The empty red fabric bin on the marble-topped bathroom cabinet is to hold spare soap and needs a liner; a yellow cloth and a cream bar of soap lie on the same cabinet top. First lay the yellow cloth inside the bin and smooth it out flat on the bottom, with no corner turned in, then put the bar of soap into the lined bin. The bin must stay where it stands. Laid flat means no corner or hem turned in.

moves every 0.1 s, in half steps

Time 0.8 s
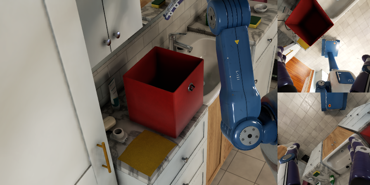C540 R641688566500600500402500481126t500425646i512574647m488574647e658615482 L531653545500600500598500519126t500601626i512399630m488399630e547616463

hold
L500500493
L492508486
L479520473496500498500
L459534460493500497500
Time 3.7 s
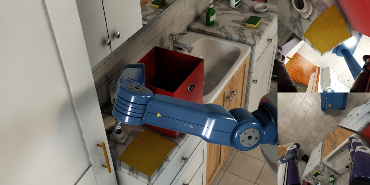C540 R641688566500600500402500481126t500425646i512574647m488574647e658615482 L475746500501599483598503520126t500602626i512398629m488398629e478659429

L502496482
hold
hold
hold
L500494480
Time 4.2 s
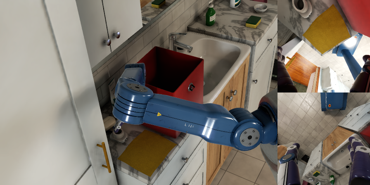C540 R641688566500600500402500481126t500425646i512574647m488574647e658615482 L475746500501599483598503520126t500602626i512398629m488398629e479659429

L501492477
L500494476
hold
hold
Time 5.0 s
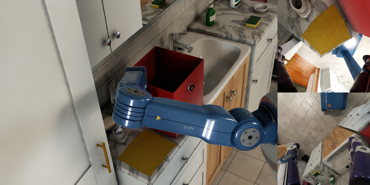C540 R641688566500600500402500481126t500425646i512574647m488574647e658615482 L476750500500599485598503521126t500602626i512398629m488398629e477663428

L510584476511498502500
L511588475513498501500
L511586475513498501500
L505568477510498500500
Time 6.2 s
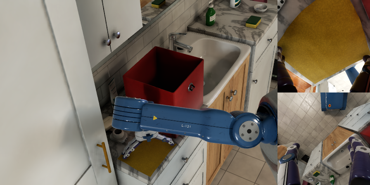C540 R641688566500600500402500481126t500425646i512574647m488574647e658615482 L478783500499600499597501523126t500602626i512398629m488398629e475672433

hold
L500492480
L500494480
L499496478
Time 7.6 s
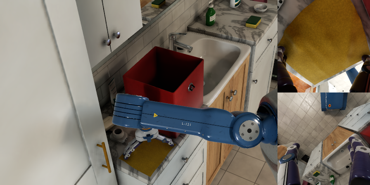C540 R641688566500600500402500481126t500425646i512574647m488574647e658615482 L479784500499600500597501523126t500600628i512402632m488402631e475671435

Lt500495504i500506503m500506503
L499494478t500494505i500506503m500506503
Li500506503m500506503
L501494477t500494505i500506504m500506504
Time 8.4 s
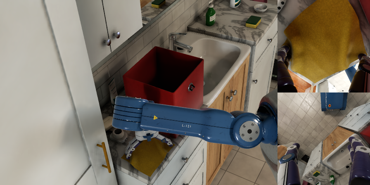C540 R641688566500600500402500481126t500425646i512574647m488574647e658615482 L479782500499600500597501523126t500594633i512410636m488410636e475672434

L499494478
L498494477t500493505i500505504m500505504
L498494477t500492506i500505504m500505504
L498494477t500492505i500506504m500506504
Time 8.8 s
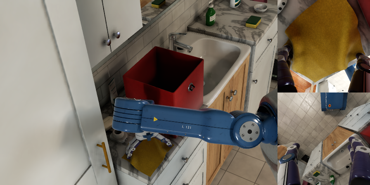C540 R641688566500600500402500481126t500425646i512574647m488574647e658615482 L479782500499600500597501523126t500591636i512412639m488412639e475672433

L498494477t500491506i500508505m500508505
L498494477t500490506i500508505m500508505
L498494477i500508504m500508504
L498494477t500491505i500508504m500508504
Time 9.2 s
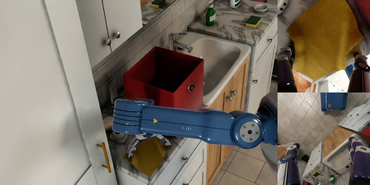C540 R641688566500600500402500481126t500425646i512574647m488574647e658615482 L479781500499600500597501523126t500586639i512417642m488417642e475673432

L498494477i500508504m500508504
Li500506503m500506503
Li500505503m500505503
L498496477t500494503i500505503m500506503
Li500506503
Lt500499500i500508502m500507502
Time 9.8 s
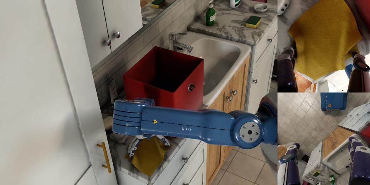C540 R641688566500600500402500481126t500425646i512574647m488574647e658615482 L479780500499600500597501523126t500583641i512422645m488422645e474673431

Li500508502
L498496477i500505502m500505502
Li500505502m500502502
Li500509502m500509502
L498494477m500504501
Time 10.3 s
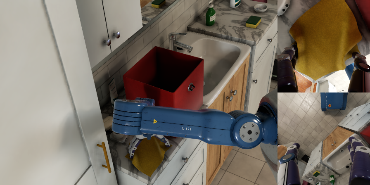C540 R641688566500600500402500481126t500425646i512574647m488574647e658615482 L479780500498600499597502523126t500583640i512426645m488425646e475673431

Li500508501
Li500507501m500507501
Li500507501
Li500508501m500507501
L501494477m500507501
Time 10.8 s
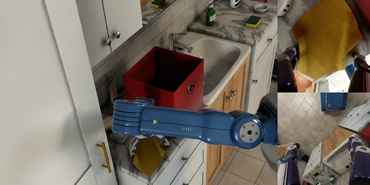C540 R641688566500600500402500481126t500425646i512574647m488574647e658615482 L478780500498600499597502523126t500583641i512434646m488432646e474673431

Li500507501m500507501
Li500507501m500506501
Li500507501m500506501
Li500507501m500506501
Li500507501m500506501
L501494474i500507501m500506501
Li500507501m500506501
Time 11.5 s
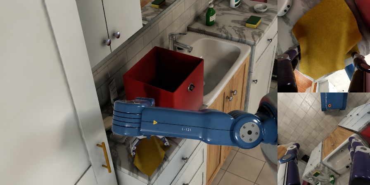C540 R641688566500600500402500481126t500425646i512574647m488574647e658615482 L478780500498600499597502523126t500582641i512441646m488438646e474673430

Li500507500m500501500
hold
Li500507500
Li500507501
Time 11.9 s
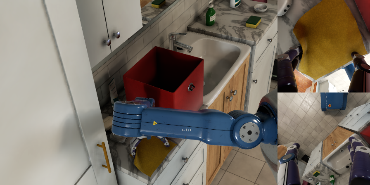C540 R641688566500600500402500481126t500425646i512574647m488574647e658615482 L478780500498600499597502523123t500582641i512446646m488438646e474674430

Li500508501
Li500508501
L501494477
Li500507501
Li500507500
Li500507500
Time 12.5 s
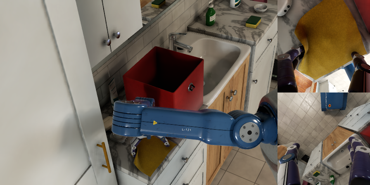C540 R641688566500600500402500481126t500425646i512574647m488574647e658615482 L478780500498600499597502523121t500582641i512449646m488438646e474673430

hold
Li500507501
L500494476i500507501
Li500507501
Li500506501
hold
Li500506500
Lt500494503i500501501m500502501
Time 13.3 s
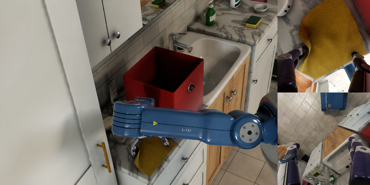C540 R641688566500600500402500481126t500425646i512574647m488574647e658615482 L478779500498600500597502523118t500582641i512455646m488439646e474674430

Lt500475508i500510500m500512502
Lt500484504i500506501m500505500
Lt500490501m500503500
Lt500493499i500505500m500502499
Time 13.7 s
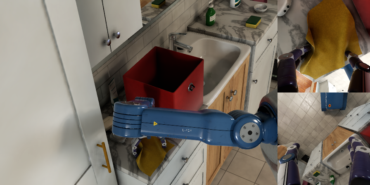C540 R641688566500600500402500481126t500425646i512574647m488574647e658615482 L479779500499600500597501523097t500566646i512459646m488445647e474674430

L497496475t500493500m500504500
L499494474t500491500i500505500
Lt500490500i500505500m500505500
L500494476t500491500i500505500
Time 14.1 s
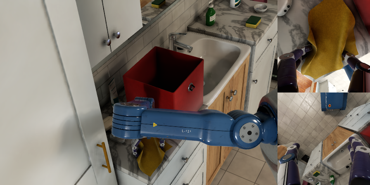C540 R641688566500600500402500481126t500425646i512574647m488574647e658615482 L479779500499600500597501523083t500556645i512463646m488449647e474674429

Lt500492500m500504499
Lt500493501i500500501m500505500
Lt500494500m500505500
Lt500494500m500506500
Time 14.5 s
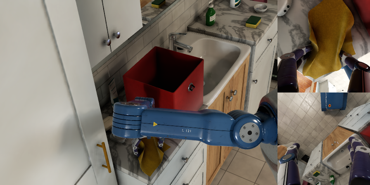C540 R641688566500600500402500481126t500425646i512574647m488574647e658615482 L479779500499600500597501523072t500549645i512464646m488455647e474674429

Lt500495500m500505500
Lt500495500i500499500m500505500
Lt500495500m500505500
Lt500495500m500505500
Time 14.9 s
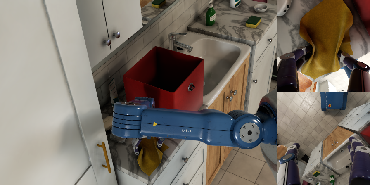C540 R641688566500600500402500481126t500425646i512574647m488574647e658615482 L479779500499600500597501523065t500544645i512464646m488460646e474674430

Lt500495500m500505500
L497492475t500495500m500505500
Lt500495500m500505500
L497494475t500495500m500505500
Lt500495500m500505500
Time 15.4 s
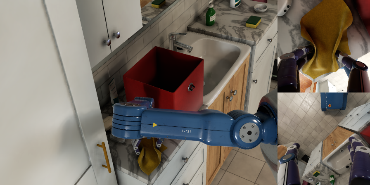C540 R641688566500600500402500481126t500425646i512574647m488574647e658615482 L479779500499600499597501523056t500538645i512464646m488466647e474674429

L500494476t500495500m500505500
Lt500495500m500505500
Lt500495500m500505500
Lt500495500m500505500
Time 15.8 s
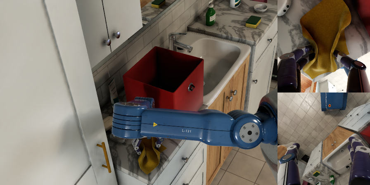C540 R641688566500600500402500481126t500425646i512574647m488574647e658615482 L479779500499600500597501523049t500533645i512463646m488471647e474674429

Lt500495500m500505500
L497494475t500495500m500505500
Lt500495500m500505500
L497492475t500495500m500505500
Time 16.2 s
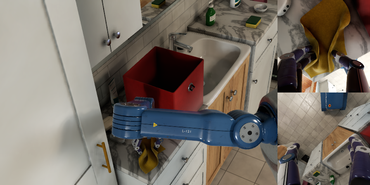C540 R641688566500600500402500481126t500425646i512574647m488574647e658615482 L479779500499600500597501523042t500529645i512463646m488477647e474675429

Lt500495500m500505500
L498494477t500495500m500505500
Lt500495500m500505500
Lt500495500m500505500
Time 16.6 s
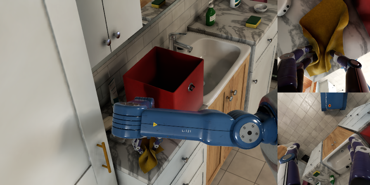C540 R641688566500600500402500481126t500425646i512574647m488574647e658615482 L479779500499600500597501523033t500523645i512463646m488482647e474674429

L497494475t500496500m500505500
Lt500496500m500506500
Lt500496500m500506499
Lt500496500m500506499
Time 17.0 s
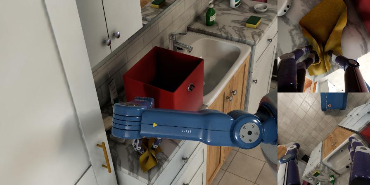C540 R641688566500600500402500481126t500425646i512574647m488574647e658615482 L479779500499600500597501523026t500518645i512463646m488488647e474674429

Lt500496500m500506499
Lt500496500m500505500
Lt500496500m500504500
Lt500496500m500505500
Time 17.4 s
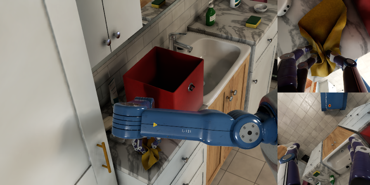C540 R641688566500600500402500481126t500425646i512574647m488574647e658615482 L479779500499600499597501523018t500513645i512463646m488493647e474674429

Lt500496501m500505500
Lt500496501m500506500
Lt500496500
L497494475t500493497i500505500m500507497
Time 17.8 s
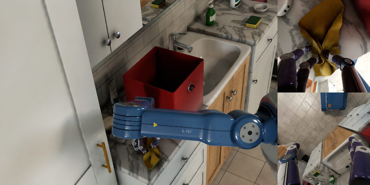C540 R641688566500600500402500481126t500425646i512574647m488574647e658615482 L479779500499600499597501523015t500511646i512463646m488495648e474674429

L497494475t500482491i500516498m500516492
Lt500473483i500524494m500524486
Lt500471482i500522494m500526485
L500492476t500472483i500514496m500527485
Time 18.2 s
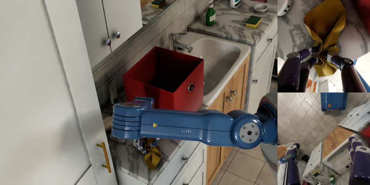C540 R641688566500600500402500481126t500425646i512574647m488574647e658615482 L479779500499600499597501523000t500506644i512484642m488495648e474675429

Lt500473483
Lt500473483
L499492478497500500500t500473483i500507498
L498474477
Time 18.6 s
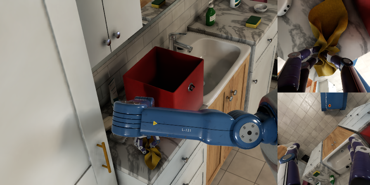C540 R641688566500600500402500481126t500425646i512574647m488574647e658615482 L479779500499600498597501523000t500505644i512485643m488494648e474673430

L497452472492500499500t500473483m500529484
L495422469489500498500t500473483
L497398468484500499500
L499386471483498497500i500508497
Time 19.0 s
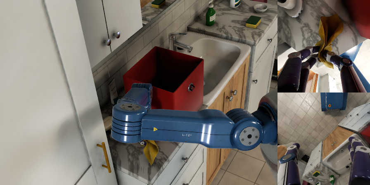C540 R641688566500600500402500481126t500425646i512574647m488574647e658615482 L478762499499600491597503523000t500504644i512485643m488494649e474673426

L500384476485498496500t500473482
L500382483487498495500
L502384489488500494500
L504386495490498493500
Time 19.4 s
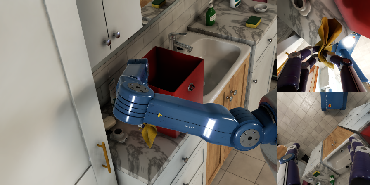C540 R641688566500600500402500481126t500425646i512574647m488574647e658615482 L478738500502598482597502523000t500504644i512485643m488493649e479657428

L504386499491498491500
L506386501491498491500
L505384504490498493500
L507388510491498494500
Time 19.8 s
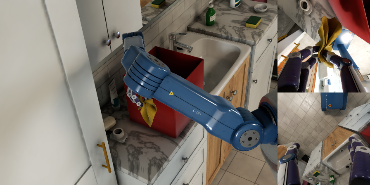C540 R641688566500600500402500481126t500425646i512574647m488574647e658615482 L480714503506597476597500524000t500504644i512485643m488493649e490639433

L510392517494498495500
L515400531497498495500
L522410551500498497500
L530434570507498500500
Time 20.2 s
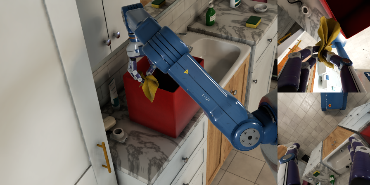C540 R641688566500600500402500481126t500425646i512574647m488574647e658615482 L484693513508597476597498525000t500504644i512485643m488493649e503627443

L536454585511498502500t500473482
L538478591515498504500
L540492594519498506500
L540500597520498508500
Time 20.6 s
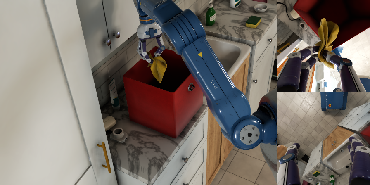C540 R641688566500600500402500481126t500425646i512574647m488574647e658615482 L492689534505599487597499525000t500504644i512485643m488493649e516624458

L540502597520496508500
L539516593519496506500
L536534585519498506500
L525560563515498504500
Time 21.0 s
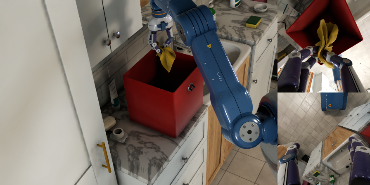C540 R641688566500600500402500481126t500425646i512574647m488574647e658615482 L501694555500600499597500526000t500504644i512485643m488493649e526627472

L513582532
L504580512
L498562501
L499534496
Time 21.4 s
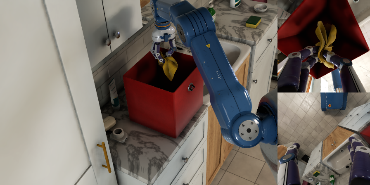C540 R641688566500600500402500481126t500425646i512574647m488574647e658615482 L502709559500600500596500526000t500504644i512485643m488493649e527631478

L500510493
hold
hold
hold
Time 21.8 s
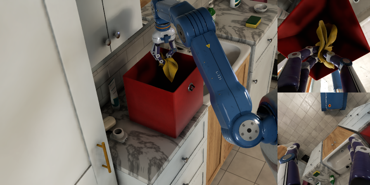C540 R641688566500600500402500481126t500425646i512574647m488574647e658615482 L503709559500600501596500527000t500504644i512485643m488493649e526631478

hold
hold
hold
hold
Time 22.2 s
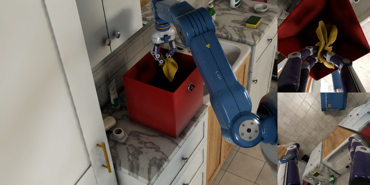C540 R641688566500600500402500481126t500425646i512574647m488574647e658615482 L502709559500600501596500527000t500504644i512485643m488493649e526631478

hold
hold
hold
hold
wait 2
